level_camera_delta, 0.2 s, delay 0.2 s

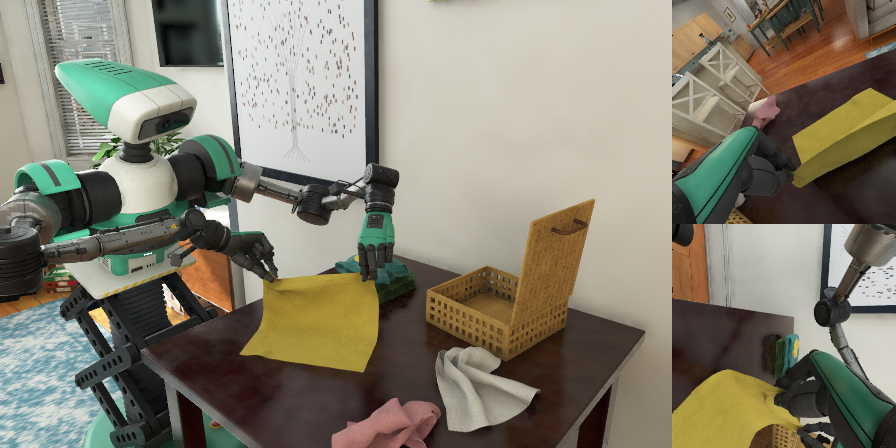R -164 486 1091, 68 70 -20, 27 1 96, 0, tips 15 42 125, 26 51 126, 6 49 126, -10 43 56, -22 42 51. L 58 471 1048, 0 100 -1, 20 0 98, 0, tips 14 -41 125, 24 -49 125, 4 -44 124, -10 -43 56, -22 -42 51. Camera 1352, -1 32 95, 100 3 0

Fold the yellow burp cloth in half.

R500502503500500500500t502521492i496490496m499490495r500500500l500500500 L500502502500500500500t502481492i497510496m501506497r500500500l501501501
